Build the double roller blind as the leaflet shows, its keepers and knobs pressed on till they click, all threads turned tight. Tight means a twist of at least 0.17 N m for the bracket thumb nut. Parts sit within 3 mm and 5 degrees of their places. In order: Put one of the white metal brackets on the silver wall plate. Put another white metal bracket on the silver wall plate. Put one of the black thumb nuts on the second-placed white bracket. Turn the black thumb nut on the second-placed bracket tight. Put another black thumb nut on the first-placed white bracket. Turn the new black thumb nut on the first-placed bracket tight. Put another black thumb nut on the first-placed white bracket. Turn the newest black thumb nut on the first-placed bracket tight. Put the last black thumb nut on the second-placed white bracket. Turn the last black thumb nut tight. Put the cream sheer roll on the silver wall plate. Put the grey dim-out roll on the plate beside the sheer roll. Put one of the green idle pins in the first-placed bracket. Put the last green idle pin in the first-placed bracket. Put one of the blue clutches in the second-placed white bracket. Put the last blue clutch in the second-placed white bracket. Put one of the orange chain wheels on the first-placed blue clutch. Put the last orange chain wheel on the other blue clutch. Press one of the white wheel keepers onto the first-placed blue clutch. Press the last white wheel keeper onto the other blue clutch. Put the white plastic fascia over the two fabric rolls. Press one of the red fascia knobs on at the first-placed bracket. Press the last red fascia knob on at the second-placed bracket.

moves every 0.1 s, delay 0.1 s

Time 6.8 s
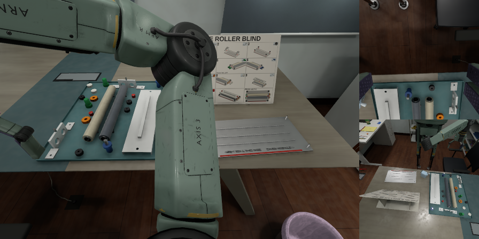C544 R428556295500600500400500503120e504531328 E501544

hold
E510504
E535515
E569530
E599543
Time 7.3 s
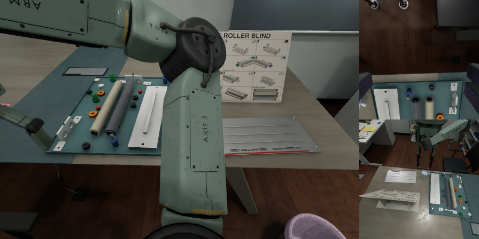C546 R436555304500600500401500514120e515530328 E508546

E615549
E612548
E591539
E557525
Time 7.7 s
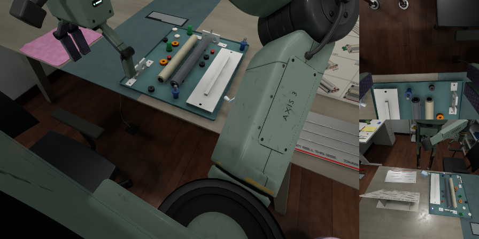C558 R474552329500600500418500557120e556527316 E535558

hold
hold
hold
hold
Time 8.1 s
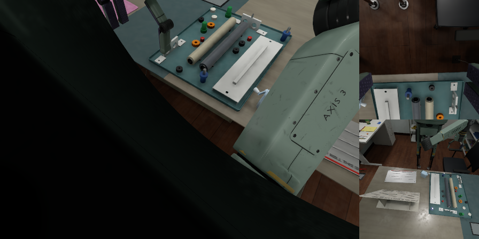C560 R484551333500600500424500565120e564526311 E540560

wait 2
E497498
E479491
E449479
E415466
E391456
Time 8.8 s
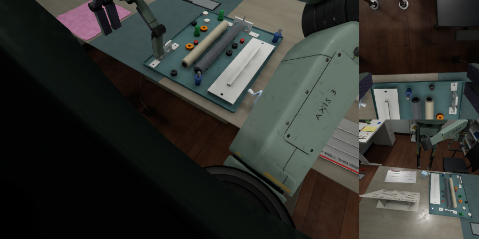C558 R473552329500600500417500555120e555527317 E534558

E384453
E397459
E428471
hold
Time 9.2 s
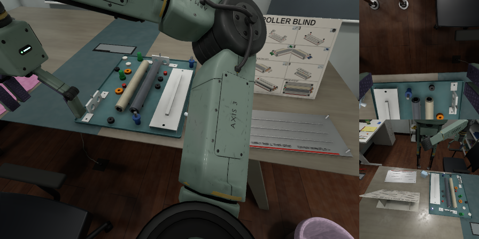C547 R435555303500600500401500512120e514530329 E507547

hold
hold
hold
hold
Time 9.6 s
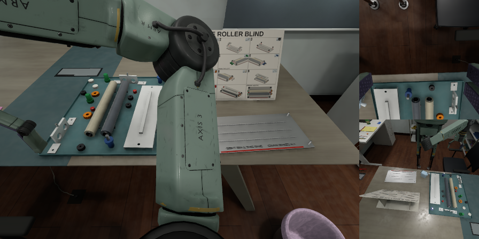C545 R429556296500600500400500503120e505530329 E502545

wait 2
R500498500
R500491500e500491500
R500483500e500482500
R500476499e500477500
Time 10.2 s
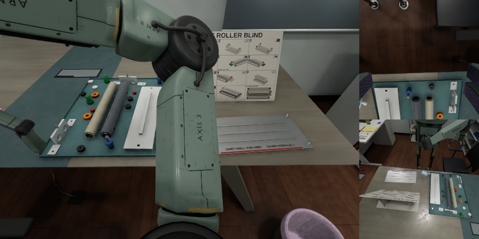C545 R429555296500600500400500503120e505530329 E502545

R500473500e499476499
R500474500e499476499
R500478500e500478500
R500480500e500479500
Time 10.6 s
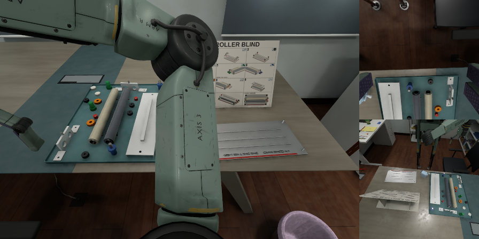C545 R429554296500600500400500503120e505529328 E502545

R500480500e500479500
R500485500e501482501
R500491500e501488502
hold
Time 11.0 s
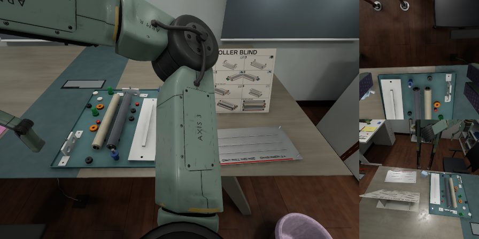C545 R429556296500600500400500503120e505530329 E502545

hold
hold
hold
R494508511500500500460
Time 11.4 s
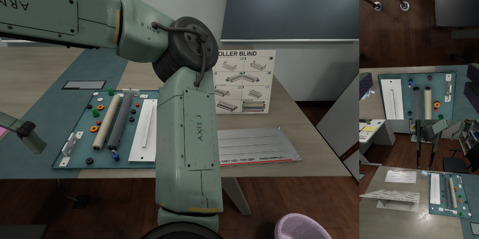C545 R429556296500600500400500503120e505530329 E502545

R487518523500500500460
R480527534500499500460
R477531539500499500460
R475533543500499500460
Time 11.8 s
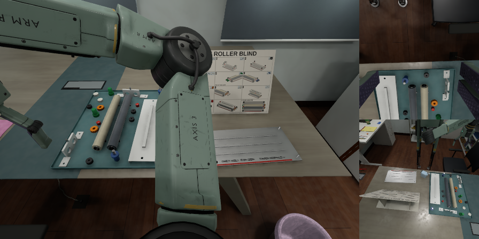C545 R421566309501600499400501503098e502537332 E502545

R475534543501499501460
R475534543501499501460
R475534543501499501460
R475534542501499501460e486512503
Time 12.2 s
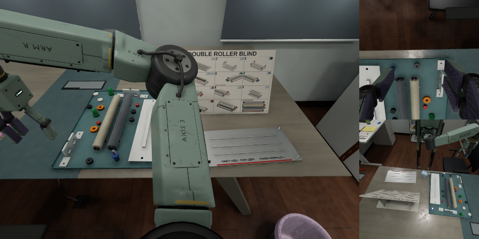C545 R411580327500600499400500501061e496546336 E502545

R475534543e486504500
R475533543e483507500
R475533544501499501500
R476533542
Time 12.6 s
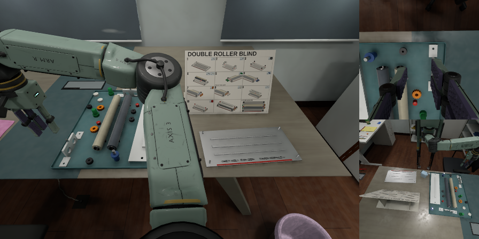C545 R400594345500600499400501500030e488551336 E502545

R477532540
R482524530
R487516521
R494507510
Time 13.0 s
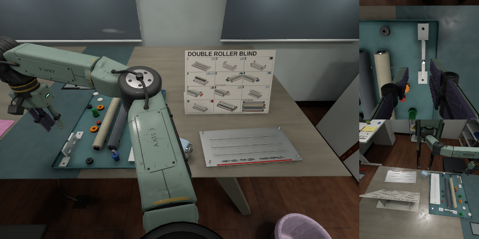C545 R393605358500600499400500500030e479557335 E502545

hold
hold
hold
hold
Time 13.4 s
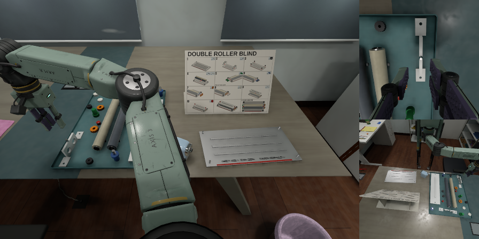C545 R392606359500600500400500500030e479557335 E502545

R498513501500499500500
R498527501
R498537501
R498536502
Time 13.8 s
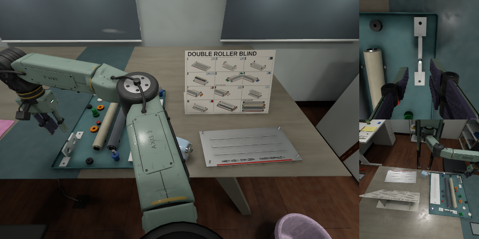C545 R392615359500600500400500499030e479562336 E502545

R498530501
R499522500
R500518500
R500516500
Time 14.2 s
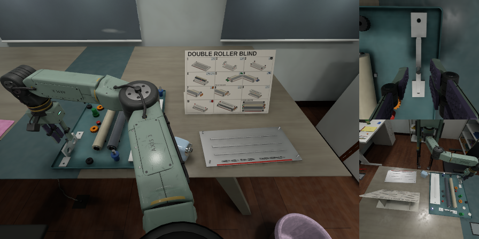C545 R391626360500600500400500499030e479567337 E502545

R500516500
R500513500
R500508500
hold
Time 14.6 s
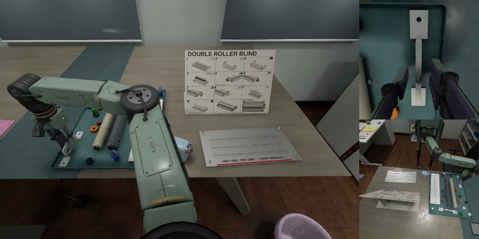C545 R391631359500600500400500499030e479570337 E502545

hold
R500500500500500500469
hold
hold
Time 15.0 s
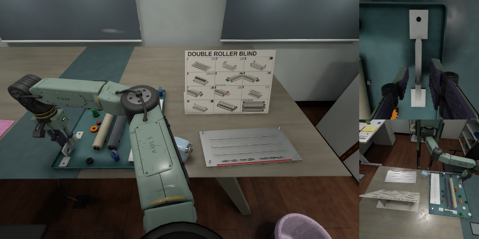C545 R391631359500600500400500499025e479570337 E502545

hold
hold
hold
hold
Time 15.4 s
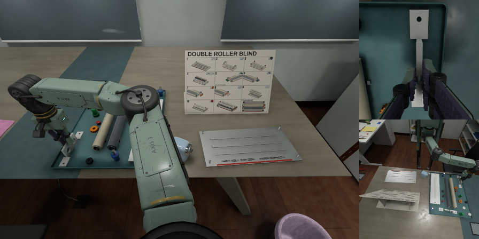C545 R391631359500600500400500499008e479570337 E502545

hold
hold
hold
R500487500
R501475500
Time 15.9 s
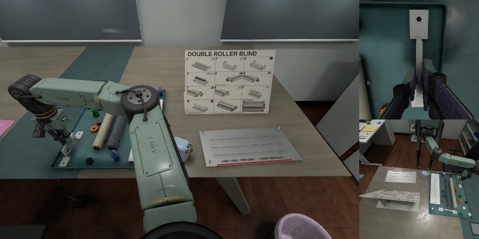C545 R391631359500600500400500499007e479569337 E502545

R506466500
R514466499
R529465498
R541467497
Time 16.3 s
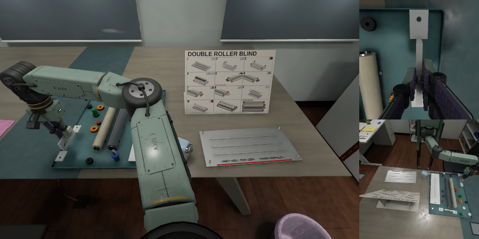C545 R395617359500600500400500499007e486561338 E502545

R549468497
R551470497499499499500
R553474497
R556478497499499499500
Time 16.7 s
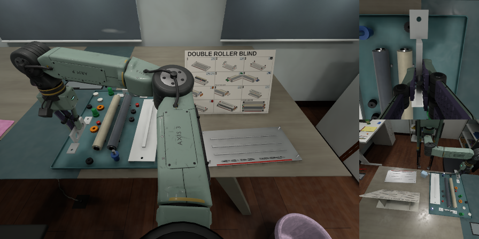C545 R416604358500600501400500498007e506555338 E502545

R559482496500499500500
R558485496
R559488496499499499500
R558491496499499499500
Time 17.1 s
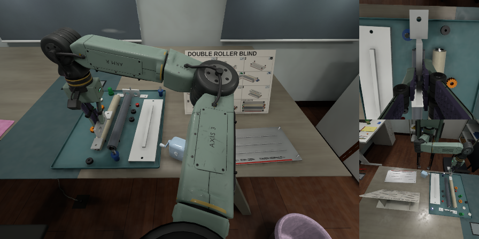C545 R440597356499600501400499497007e530552333 E502545

R559494497e552492476
R561496497e552490471
R560498496499499499500e550497470
R560501496e547506470
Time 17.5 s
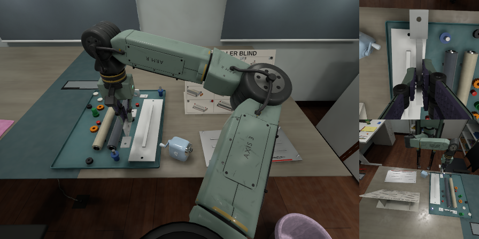C545 R466594355499600501400499496007e552550322 E502545

R559504496499499500500e544509468
R560506496500499500500e543499460
R560509496e539496457
R559511496500499499500e535505459
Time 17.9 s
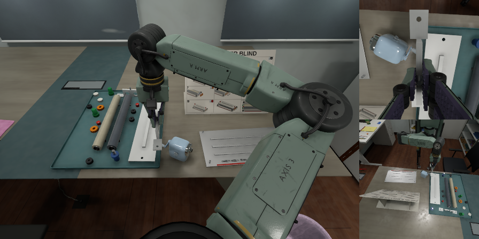C545 R491597353499600501400499494007e571551305 E502545

R557515497e531516463
R557519497e528518463
R554523497499499500500
R552526496
